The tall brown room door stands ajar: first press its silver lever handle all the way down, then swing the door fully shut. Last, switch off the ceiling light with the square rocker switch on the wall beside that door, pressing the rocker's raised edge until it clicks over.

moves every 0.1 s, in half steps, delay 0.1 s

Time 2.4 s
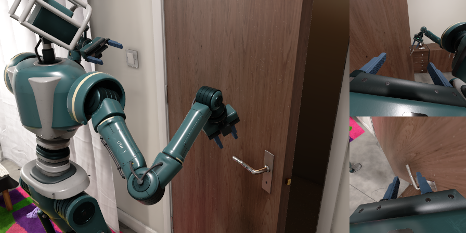C524 R540642504533586538584454529046e476641443 L433592604580511441441535427110e364657632

R522538491482488491500
R516528495486492495500
R508518498492494496500
R504508500496498498500
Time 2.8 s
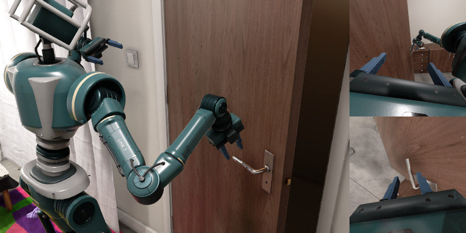C524 R544650502536589529579455541046e476639441 L433592604580511441441535427110e364657632

hold
R500498500
hold
hold
R508514506
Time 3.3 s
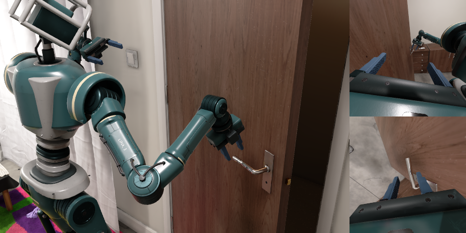C524 R545651502536589529579455542046e476639441 L433592604580511441441535427110e364657632

R517532511
R527548517
R531558519
R527558519
